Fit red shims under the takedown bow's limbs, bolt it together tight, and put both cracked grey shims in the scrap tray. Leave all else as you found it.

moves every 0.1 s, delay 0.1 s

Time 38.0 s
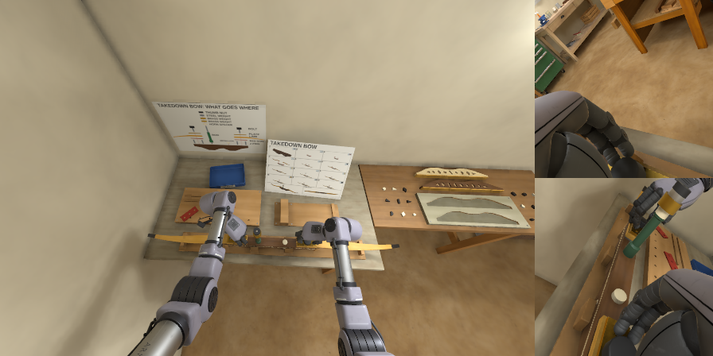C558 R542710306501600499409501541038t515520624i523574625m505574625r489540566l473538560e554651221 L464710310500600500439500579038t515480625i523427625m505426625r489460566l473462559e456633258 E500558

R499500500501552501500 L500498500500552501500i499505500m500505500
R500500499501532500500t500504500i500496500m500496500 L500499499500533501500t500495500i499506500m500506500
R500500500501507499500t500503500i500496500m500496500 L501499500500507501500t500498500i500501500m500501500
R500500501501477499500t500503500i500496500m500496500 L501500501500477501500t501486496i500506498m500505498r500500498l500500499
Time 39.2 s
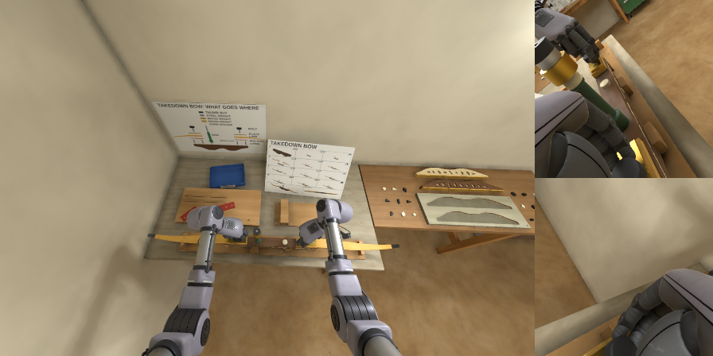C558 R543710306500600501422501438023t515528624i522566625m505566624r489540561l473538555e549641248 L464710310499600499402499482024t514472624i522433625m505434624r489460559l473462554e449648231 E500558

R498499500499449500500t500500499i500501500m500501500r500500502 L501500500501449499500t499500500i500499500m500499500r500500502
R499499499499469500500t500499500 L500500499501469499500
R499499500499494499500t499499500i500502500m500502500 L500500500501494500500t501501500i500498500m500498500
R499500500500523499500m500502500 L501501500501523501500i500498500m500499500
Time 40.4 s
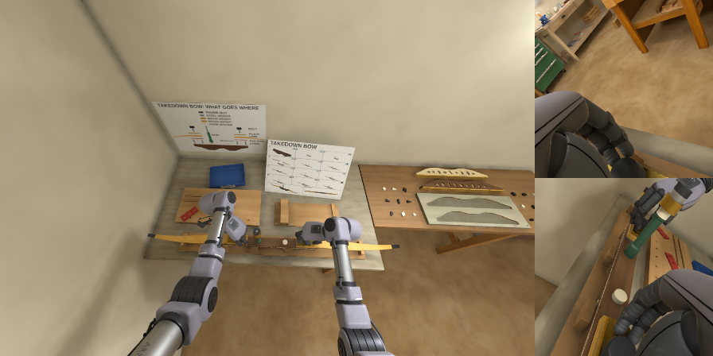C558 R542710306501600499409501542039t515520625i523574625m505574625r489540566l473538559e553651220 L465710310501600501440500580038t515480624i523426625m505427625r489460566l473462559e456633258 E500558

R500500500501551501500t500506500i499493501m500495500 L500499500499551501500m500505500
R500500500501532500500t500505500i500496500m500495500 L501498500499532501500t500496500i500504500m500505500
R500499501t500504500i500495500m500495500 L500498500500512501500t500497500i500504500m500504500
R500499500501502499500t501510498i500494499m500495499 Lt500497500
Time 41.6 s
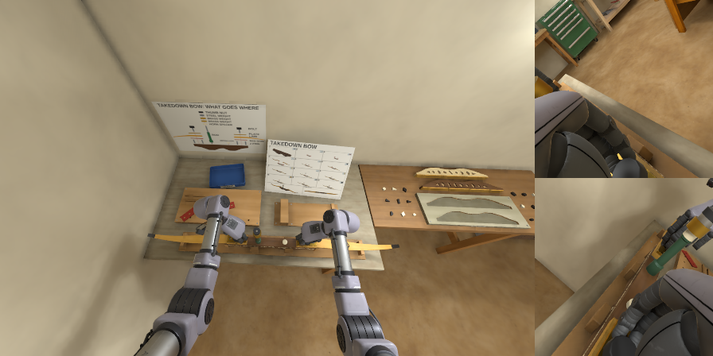C558 R542710306501600501403501475023t516528624i522567625m505567624r489540559l473538555e553646238 L465710310499600500403499524022t514472624i522434625m505436625r489460560l473462555e450644242 E500558

R499500500499444500500t500505499i500497500r500500499l500500499 L500501499501444500500t502489498i500506499m500505499r500500499
R499500500499443500500t500503500i500499500m500499500r500499501l500500501 L500501499501444500500t500496500i500502500m500501500r500500501l500500501
R499499499499449500500t500501500i500500499m500500499 L500501499501449499500t500499500i500499500m500499500r500500502
R499499499499469499500i500501500m500501500 L500501499501469499500
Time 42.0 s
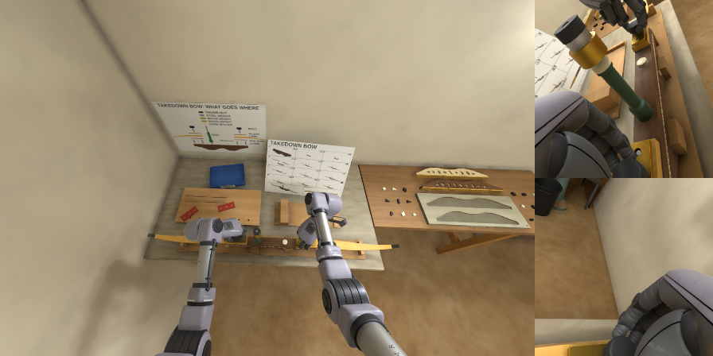C558 R542710306499600501450500413026t516526624i522568625m505567625r489540559l473538555e544636255 L465710310500600500415500447026t513474625i522433626m505435625r489460560l473462555e452650221 E500558

R499500499499488499500t499501500m500501500 L500501499t501499499
Rt499501499i500502500m500501500 L500501500500498500500t501500499i500499500m500500499
Rt499498499i500503500m500503500 Lt501502499i500497500m500497500
Rt499494499i501505500m500506500r500500503l500500502 L500500500t501506500i501493500m500492500r500500502l500500501
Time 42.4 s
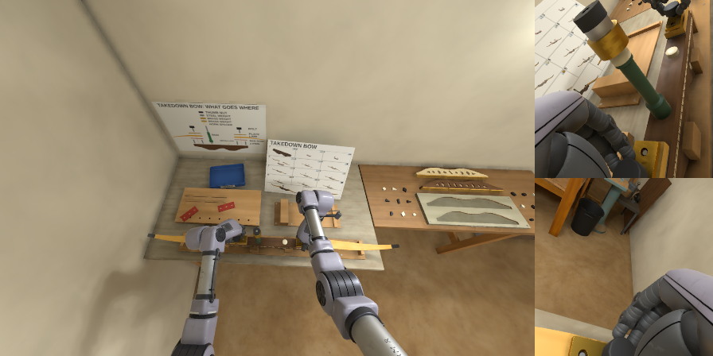C558 R542710306500600500460500408030t516524624i523570625m505569625r489540559l473538555e542635257 L465710310500600500421500439029t513476624i522431625m505433625r489460561l473462555e454651219 E500558

Rt498494500r500500505l500499503 Lt502506500m500492500r500500503l500500503
R500500500500511500500m500502500r500500505l500500503 L500500500500510500500t501503500i500498500m500496500r500500504
R500500500500533500500t500499500l500500502 L500500500500532500500t501501500l500500503
R501500500500549500500t500501500r500500502l500500502 L500500501500549500500i500501500r500500502
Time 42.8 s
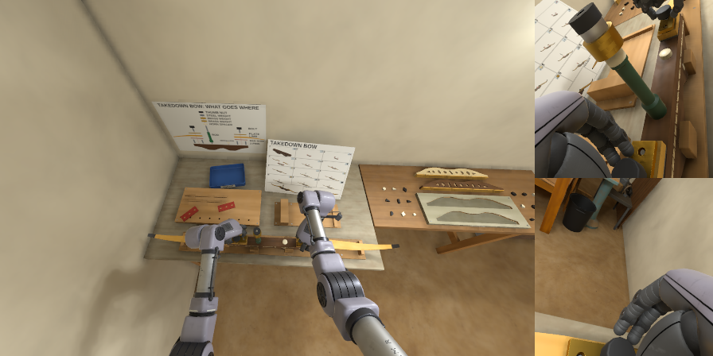C558 R542710306500600500441500419040t515519624i523574625m505573625r489540565l473538558e545637254 L465710309500600500410500457040t515481624i523426625m505426625r489460565l473462558e451650223 E500558

R501500500500555500500 L500499501500555500500t500500501
R501500500500556501500 L500499500500556500500
R500501499500557501500m500501500 L500500500500557500500t500499500
R500500499501557501500 L500499501499558500500
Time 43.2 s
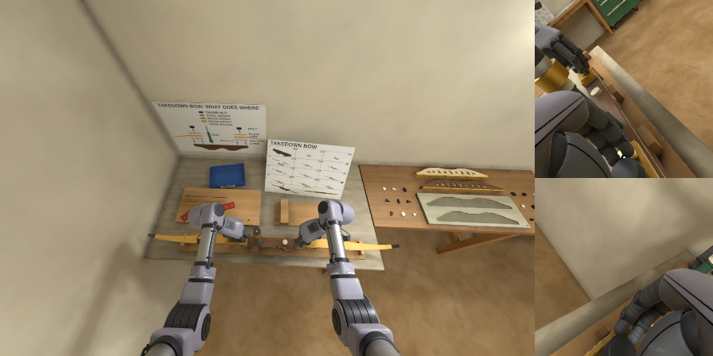C558 R542710306501600500401501487038t515520624i523574625m505573625r489540566l473537560e554647235 L465710310500600501407499536039t515481625i523426625m505426625r489460566l473462559e451643245 E500558

R500500499501557501500 L500499500499557500500
R500500499501557501500t500502500i500497500m500498500 L500499500499556500500t500497500i500503500m500502500
R499500499501557501500t500504500i500496500m500496500 L501499500499557501500t500496500i500505500m500504500
R500500500501546500500i500496500 L501498500500547501500t500496500i500505500
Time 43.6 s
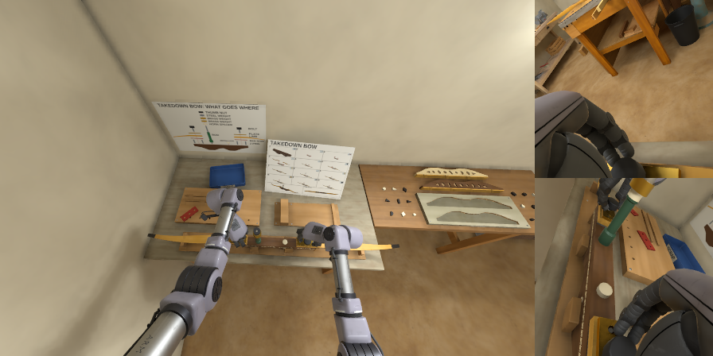C558 R542710306500600499423501564035t515522624i523571625m505572625r489540566l473537560e550652214 L464710310501600500462500593034t515478624i523429625m505428625r489460566l473462559e459629263 E500558

R500500500501525500500t500503500i500496500m500496500 L501498500500525501500t500496500i500505500m500504500
R500500500501498500500t500503500i500496500m500496500 L500500500500498501500t500497500m500504500
R500500500500469500500t500503500 L500500501500469501500t500501500i500501500m500501500
R501500501500451499500t500503500i500501500m500501500 L500500500500451500500t501485496i499508498m500505498r500500499l500500499
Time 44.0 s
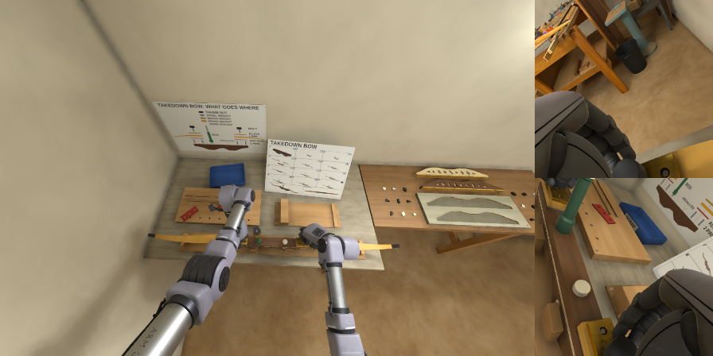C558 R542710306500600500424500565028t515525624i522568625m505568625r489540566l473537560e550652214 L465710310500600500464500593028t515475624i522432626m505432625r489460566l473462559e460628263 E500558

R501500500500445500500t500505499i500497499m500498499 L500500500500445499500t503469488i499517494m500513494r500500497l500500497
R500500500500444501500t502523493i499487496m500489496r500501498l500500498 L500500500500444499500t505459481i498523492m500518492
R500499501500442501500t504538483i498479493m500481492r500500497 L500500500500442499500t506462483i498521492m500516493r500500497l500500498
R500499501499442500500t505542479i498478492m500480491r500500497l500500497 L501500500500442499500i498522492m500517493r500500497l500500498
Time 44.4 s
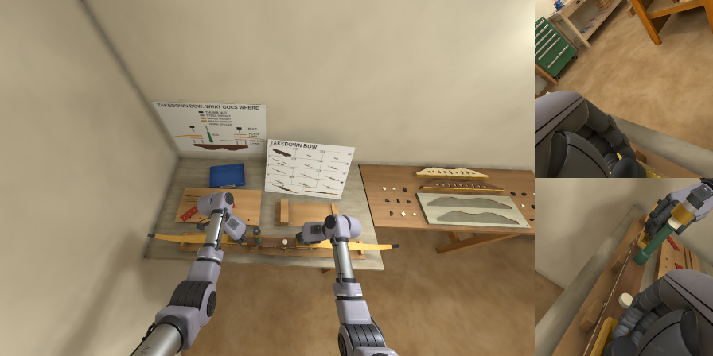C558 R542710305500600501401500489023t516528624i522565625m505566624r489540564l473538558e555647234 L464710310499600500407499537023t514472623i522433625m505435624r489460563l473462557e451642246 E500558

R499498501499444500500t504540481r500500497 L501500500500444499500t506467486i498520493m500514494l500500498
R499498501499442500500t502523492i499488497m500489496r500500499l500500499 L501500500501443499500t503481494i499511497m500508497r500500499l500500499
R498499501500443500500t500502500i500499500m500499500r500500501l500500501 L501500500501443500500t500498500i500501500m500501500r500500502l500500501
R498498500499454500500t500499500i500501500m500501500r500500502 L500500500501454500500t499500500i500499500m500499500
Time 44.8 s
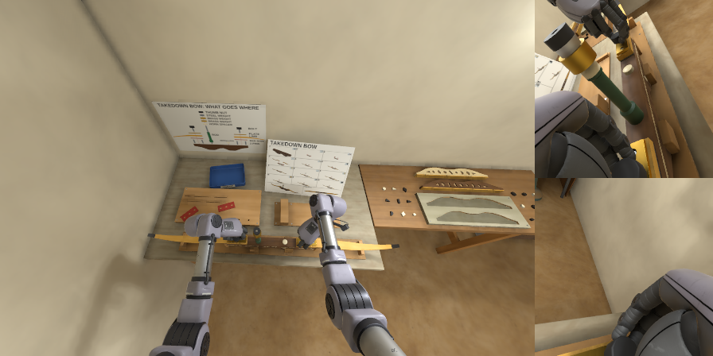C558 R543710306500600501439501420024t516527624i522566625m505567624r489540562l473537557e546638253 L465710310499600499409499458024t514473624i522433625m505434624r489460561l473462555e451650224 E500558

R498498500499474500500t500499500 L500500500501474499500i500499500m500499500
R498499500500502499500i500501500m500501500l500500501 L500500500501503500500t501499500i500499500m500499500
R499500500500530499500t499500500i500501500m500501500 L500501500500531500500t501500500i500499500m500499500
R500501500500549500500t499498499i500504500m500504500 L500501500500549500500t501503499i500496499m500496499
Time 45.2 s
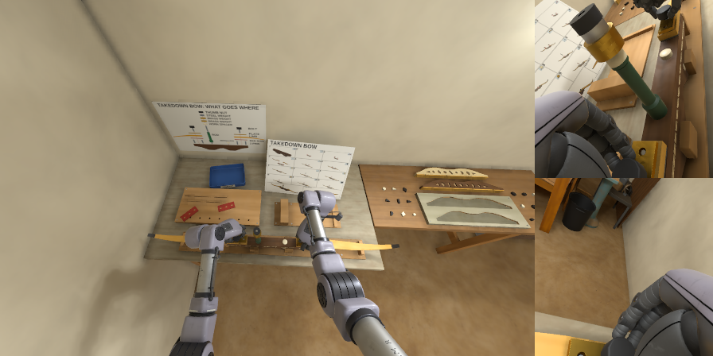C558 R542710306501600501442501419028t516524624i522567625m505568624r489540563l473537558e545637253 L465710309500600500410500456028t514475624i522431625m505432624r489460563l473462556e451650223 E500558

R501500500500556501500t500498499 L500500501500556500500t501506499i501495499m500493500r500500502l500500502
R501500499500557501500 L501500500500557500500t501506500i500496500m500494501
R501500499500557501500t500498500i500502500m500502500r500500501 L500499501500558500500t501503501r500500502l500500502
R500500499500556501500t500498501i500502500m500502501r500500502l500500501 L500499500499557500500m500500501r500500502l500500502
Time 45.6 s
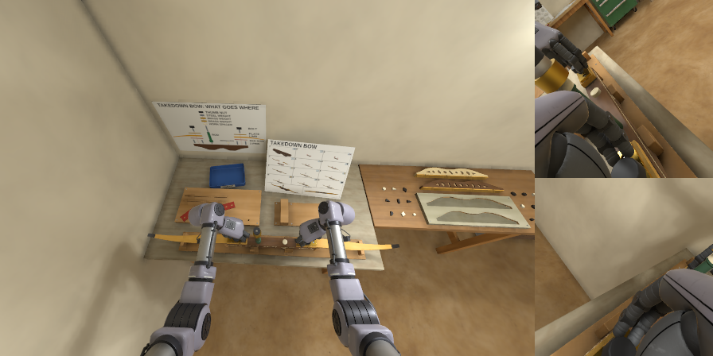C558 R542710306501600500401501487034t516522623i523571625m505572624r489540564l473538558e554647235 L464710310500600501406499535040t515481624i523426625m505426625r489460564l473462558e450643245 E500558

R500501499501557501500i500502500 L500499500499557500500
R500501500501557500500t500502501i500497501m500498501r500500502l500500501 L500499500499557500500t500497500i500503500m500502500
R499500500501557500500t500505500i500496500m500495500 L501499500499558501500t500495500i500504500m500505500
R500499500501546500500t500505500i500495500m500495500 L501498500500547501500t500495500i500504500
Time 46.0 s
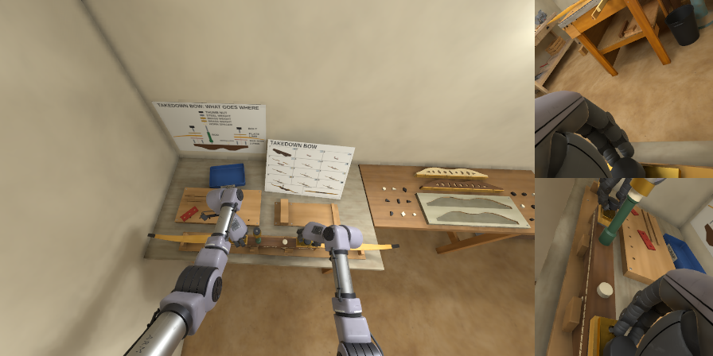C558 R542710306500600499423501564032t515523624i523570626m505571625r489540566l473537559e550652214 L464710310501600500463500593035t515478624i523429625m505428625r489460566l473462560e459629263 E500558

R500500499501525500500t500505500i500496500m500495500 L501498500500525501500t500496500i500504500m500505500
R500500500501508500500t500504499i500498499m500498499 Lt500496500i500504500m500504500
Rt501516496i499491498m500492497r500500498l500500499 Li500501500m500501500
R501501500501489500500t503530489i499485495m500487494r500500497l500500497 L500500499500490500500t501484495i499507498m500507497r500500498l500500498
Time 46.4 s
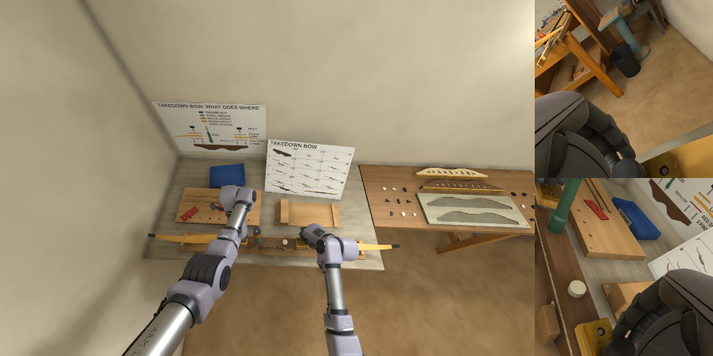C558 R542710306500600500439500579025t515527624i522567625m505567625r489540566l473537559e546652210 L465710310500600500484500599027t515474624i522432625m505432625r489460566l473462560e463625265 E500558

R500500500500468500500t503534486i499483494m500484493r500500497 L500500500500468500500t503469488i499515495m500514494r500500497
R500500500500451499500i499482494m500484493r500500497l500500498 L500501500500450500500t504465485i499518494m500516493r500500497l500500497
R500500501500444500500t503531488i499483495m500485494r500500497l500500498 L500500500500445500500t505468486r500500497
R500500501500443501500t503528489i499485496m500486495r500500497l500500498 L500500500500444499500t505468487i498519494m500516494r500500497l500500498
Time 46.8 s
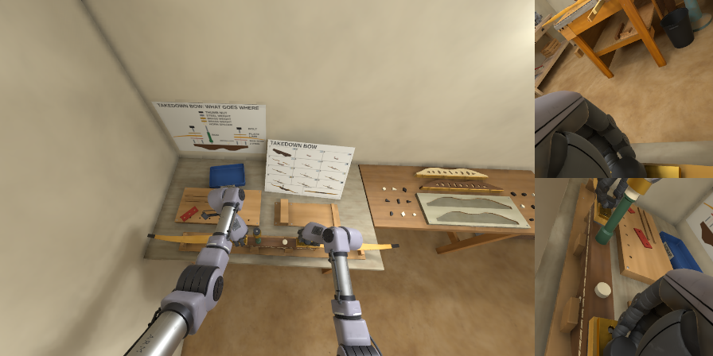C558 R542710305501600500404501530023t515528624i522566625m505566624r489540562l473538556e554650223 L464710310499600500430499571023t514471624i522433625m505434624r489460562l473462557e455636255 E500558

R500500501499444500500t503524491i499488496m500489496r500500497l500500498 L500500500500444499500t505471489i499517495m500514495r500500497l500500498
R500500500499443500500t502519494i499490497m500491497r500501497l500501498 L501500500500443499500t503475491i499514496m500511496r500500497l500500498
R499500500499443500500t501514496i499492498m500494498r500501497l500501498 L501500500501443499500t503480494i499511497m500509497r500499497l500500498
R499500500499444500500t500508498i500496499m500496499r500500499l500500499 L501501500501444499500t501489497i500506498m500505498r500500499l500500499
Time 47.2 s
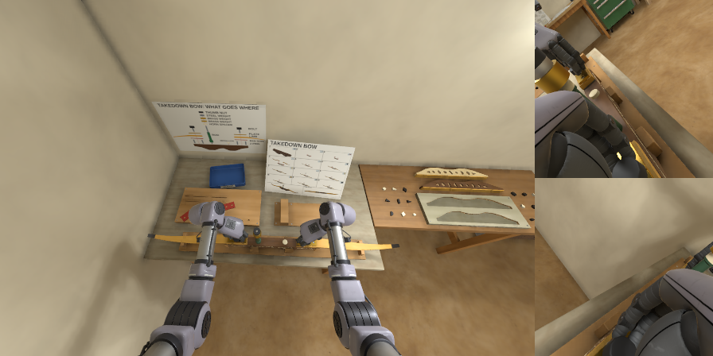C558 R542710306500600501413501450024t516527624i522566625m505566625r488541558l473538553e551643245 L464710310499600500400499497023t515472624i522433625m505435625r489460558l473462554e449647235 E500558

R499500500499444500500t500501500i500499500m500499500r500499502l500499501 L501501500501444500500t500499500i500501500m500501500r500500502l500500501
R499500500499453500500t500501500i500501500m500501500 L500500500501454500500t500499500i500499500m500499500
R499500499499475499500t499500500 L500500500501477499500t500499500i500499500
Ri500501500m500501500 Lt501499500i500499500m500499500
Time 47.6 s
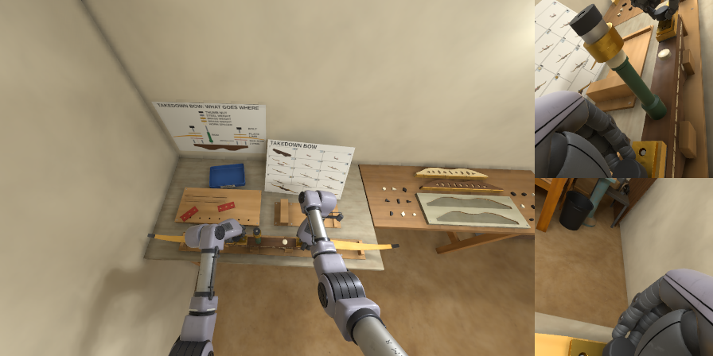C558 R542710306500600500459500409027t516525624i522568625m505567625r489540560l473537554e542635257 L464710310500600500420500440027t514475624i522432625m505433625r489460560l473462555e453651219 E500558

R499500500500499500500t499500500i500501500m500501500 L500500500501499500500t501500499i500499500m500499500
Rt499497499i500504500m500505500 Lt501503499i500496500m500496500
Rt499494499i501506500m500506500r500500503l500500503 Lt501507499i501493500m500494500r500500503l500500502
Rt499494499r500500504l500500504 Lt501506500i500495500r500500504l500500503
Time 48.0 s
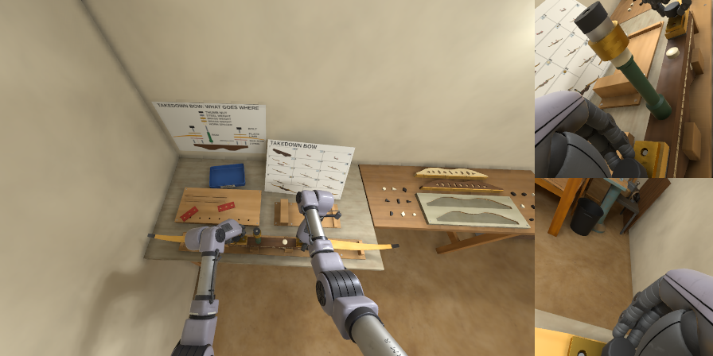C558 R542710306499600500459500409034t516522624i523571625m505572625r489540560l473537555e542635257 L465710310500600500421501439034t515478624i523428625m505429625r489460561l473462556e454651218 E500558

R500500500500514499500t499497500r500500505l500500504 L500501501500514501500t500503500i500498500r500500504l500500503
R500500500500537499500 L501501500499537501500t500500501i500501500m500499500r500500503l500500502
R501500500500551500500t500501501r500500502 L500500501500551500500
R501500500500556501500l500500501 L499499501500556500500l500500501
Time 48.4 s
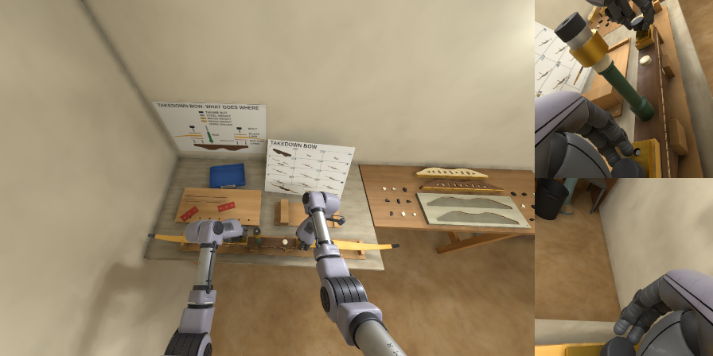C558 R542710306501600500424501435040t515519624i523574625m505574625r489540565l473537559e548640249 L465710310499600501402499479039t515481624i523426625m505427625r489460566l473462559e450649229 E500558

R500500499500557501500 L500499500499557500500
R501500499500557501500 L500499500499557500500
R500500499501557501500 L500499500499557500500
R500501499501557501500t500501500 L500499500499557500500t500499500
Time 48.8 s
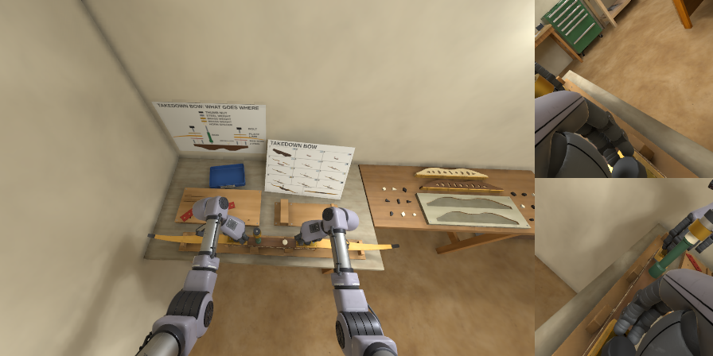C558 R542710306501600499401501513039t515519624i523574625m505574625r489540566l473537559e555649228 L465710310500600501419499558039t515481624i523426625m505427625r489460566l473462559e453639251 E500558

R500501499501556501500t500504500i500497500m500497500 L500499500499556500500t500496500i500503500m500503500
R500500500501557500500t500505500i500496500m500496500 L500499500500557501500t500495500i500504500m500504500
R499499499501543500500t500505500i500496500m500496500 L501499500500543501500t500495500i500504500m500504500
R499499499501519500500t500505500i500496500m500496500 L501499500499520501500t500495500i500504500m500504500
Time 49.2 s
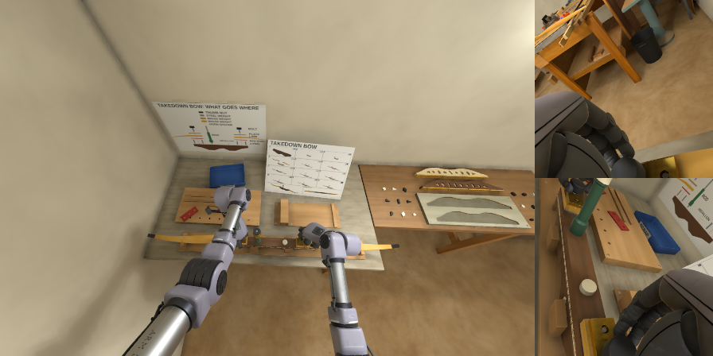C558 R542710305500600499436501577031t515524625i523570625m505570625r489540566l473537559e547652211 L465710310501600500480500598031t515476625i523430625m505430625r489460566l473462559e462626265 E500558

R500500501501490500500t500504500i500496500m500496500 L500499501500491501500t500496500i500504500m500504500
R500500501501464500500t500505499i500498500m500498500 L500500500500464501500t500495499i500501500m500501500
R501500500500449500500t502523492i499491497m500491496r500500498l500501498 L500501499500449500500t502478493i499510497m500509496r500500498l500500498
R500500500500445500500t504537484i499483494m500484493r500500497l500500497 L499501500500445499500t505464484i499517494m500516493r500500497
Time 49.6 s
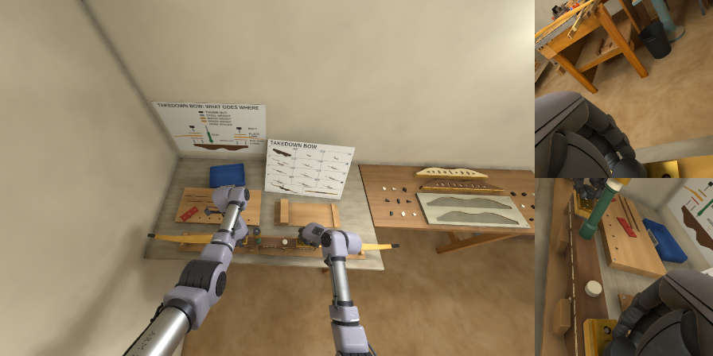C558 R542710306501600500411501545025t516527624i522567625m505567625r489540565l473538559e553651219 L465710310499600501443499582025t514473624i522432625m505434624r489460565l473462559e457633259 E500558

R500500501500444500500i499483494m500484493r500500497 L499500499500444499500r500500497l500500497
R499499501499442501500i499483495m500484494r500500497l500500498 L500500499500442499500t506467486i499518494r500500497
R499499500499442501500t503532487i499484495r500500497l500500498 L501500499500443499500t506469487i499518495m500514495r500500497l500500498
R498499500499442500500t502527489i499486496m500487495l500500498 L501500499500442499500t505473490i499515496m500511496l500500498
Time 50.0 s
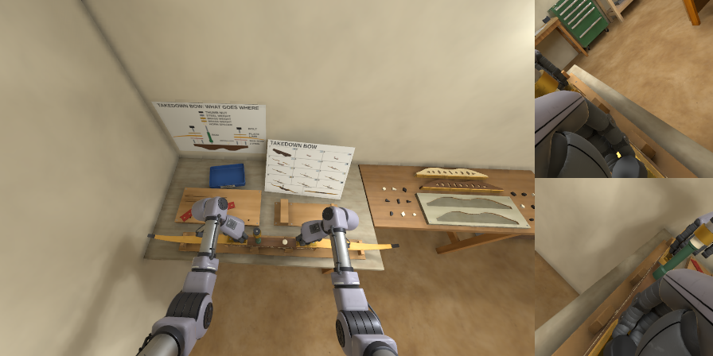C558 R543710306500600501406501465023t516529624i522567625m505567625r489540561l473538556e553645241 L464710310499600500401499514023t514471624i522432625m505435624r489460561l473462556e449645239 E500558

R498500500499444500500t501514496i499493498m500494498r500500499l500500499 L501500499500444499500t502486496i499507498m500505498r500500499l500500499
R498500499499444500500t500501500i500501500m500500499r500500502l500500501 L501500499501444499500t500499500i500499500m500499500r500500502l500500501
R498499499499458500500t500501500m500501500 L501500500501458499500t499500500
R498499499499480500500t500500499i500501500m500501500 L501500500501480499500t500499500i500499500m500499500
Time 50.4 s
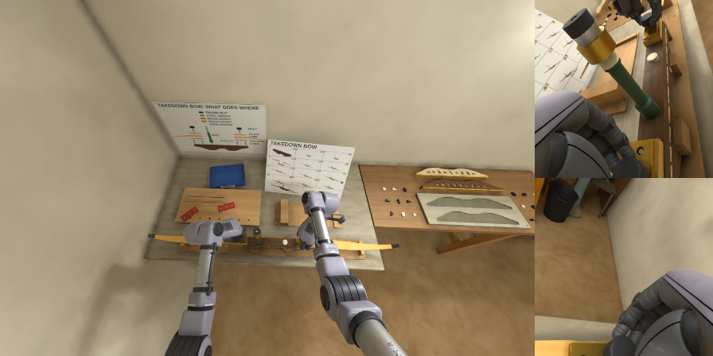C558 R542710306500600500455500411027t516526625i522568625m505567624r489540562l473538556e543635256 L464710309500600499418500443026t513474624i522431625m505433624r489460562l473462556e453650220 E500558

R499500500500508500500i500501500m500501500 L501500500501509500500t501499500i500499500m500499500
R499501499500536499500t499500499i500502500m500502500 L501501500500536501500t501500499i500498500m500498500
R500501499500552500500t499497500i500505500m500505500l500500501 L501500501500552500500t501504499i501494500m500495500
R501500499500556501500t500494500i501506500m500505500r500500502l500500502 L500499501500556500500t501507499m500494500r500500502l500500502
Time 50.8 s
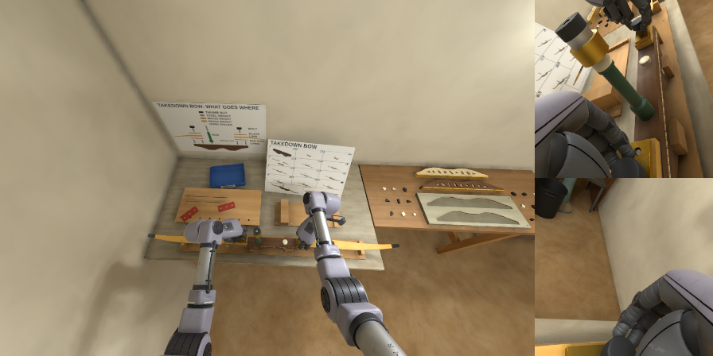C558 R542710306501600501424501435031t515524624i523570625m505570624r489540562l473538556e548640249 L465710310499600500402499479031t514476624i523428625m505431624r489460562l473462556e450649229 E500558

R501500499500557501500m500503501r500500503l500500503 L500499500500557500500t502507500m500495501r500500503l500500503
R500500499500556501500i500501501r500500503 L500500500499556500500t501503501i500500501m500498501
R500500499500556501500t500500501 L500499500499556500500t500500501r500500502
R500500499500556501500i500501500r500500501l500500501 L500499500499557500500i500500501l500500501
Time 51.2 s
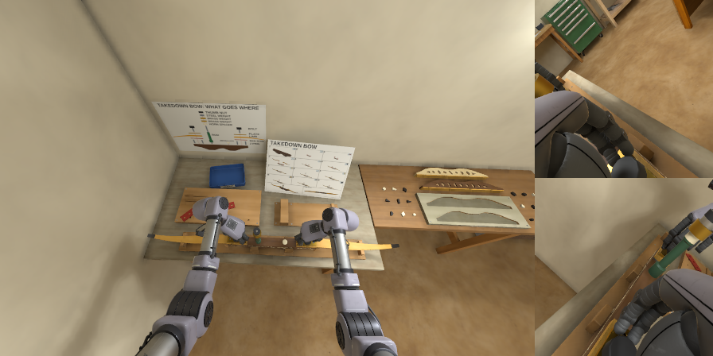C558 R542710306501600500401501513040t515519624i523574626m505573625r489540565l473538559e555649228 L465710310500600501419499558041t515482624i523425626m505426625r489460565l473462559e453639251 E500558

R500500500501556501500t500504500i500497500m500496500 L500499500499556500500t500496500i500503500m500503500
R499500500501557500500t500506500i499494500m500495500 L500499500500556501500t500494500i499507499m500505500
R500500499501543500500i500495500m500495500 L500499500500543501500i499508499m500505500
R500499499501520500500t500504500i499494500m500495500 L501499499499521501500t500495500m500505500
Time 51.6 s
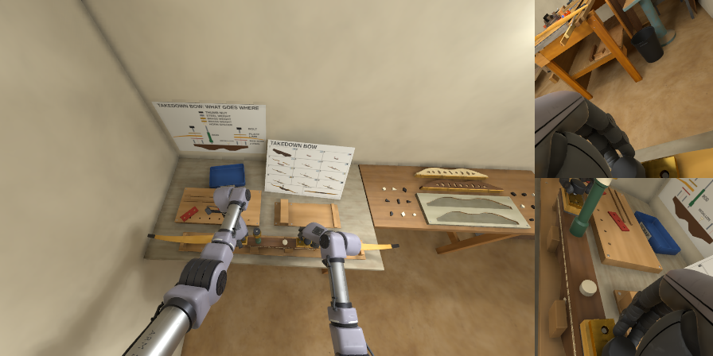C558 R542710305500600499436501577030t515524625i522570626m505569626r489540566l473538560e547652211 L464710309501600500479500598030t515476624i522432625m505431625r489460566l473462560e462626264 E500558

Rt500501500i500498500m500499500 Lt500498500i500501500m500501500
Rt501512497i499493498m500494497r500500499l500500499 Lt501488497i500506499m500505498r500500499l500500499
R501501500501485500500t502525492i499488496m500489495r500500497l500500497 L500500500500486500500t502477493i499512497m500510496r500500497l500500497
R500501500500463500500t503530489i499485495m500485494 L500500501500463500500t503473491i499515496m500513495
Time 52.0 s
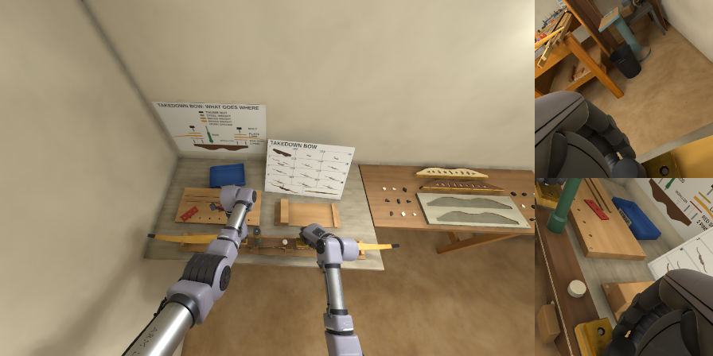C558 R542710306500600500433500574024t515527624i522566625m505567625r489540565l473538558e548652211 L465710310500600500476500597025t515473624i522433625m505434625r489460565l473462558e462626265 E500558

R500500500500449500500t503528489r500500497l500500497 L500500501500449500500t503476492i499513496m500510496r500500497l500500498
R500500501500444500500t503529489i499484495m500485494r500500497l500500498 L500500500500444500500t504474491i499516495m500513495r500500497l500500498
R500500501500444500500t502528490i499485496m500486495l500500498 L500500500501445500500t503475491l500500498
R500500501499444500500t502526490i499486496m500487495r500500497l500500498 L500500500501444499500t503477492i499514496m500511496r500500497l500500498
